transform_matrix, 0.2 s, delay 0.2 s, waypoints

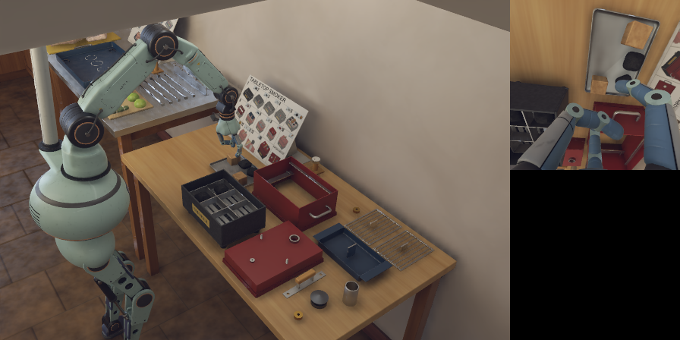R 533 -59 153, 3 -5 -100, 93 -38 4, 61, tips 0 28 102, 37 21 146, -39 22 146. Base. Camera -436 -1523 1301, 49 65 -58, 81 -59 2
matrix: 0.377 0.926 0.030 0.533 0.926 -0.376 -0.045 -0.059 -0.030 0.045 -0.999 0.153; gripper: 0.061; thumb: 0.000 0.028 0.102; index: 0.037 0.021 0.146; middle: -0.039 0.022 0.146
base: 0.000 0.000 0.000

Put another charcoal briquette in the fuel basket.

matrix: 0.618 0.784 0.053 0.592 0.786 -0.616 -0.053 -0.023 -0.009 0.074 -0.997 0.139; gripper: 0.060; thumb: 0.000 0.029 0.103; index: 0.036 0.021 0.147
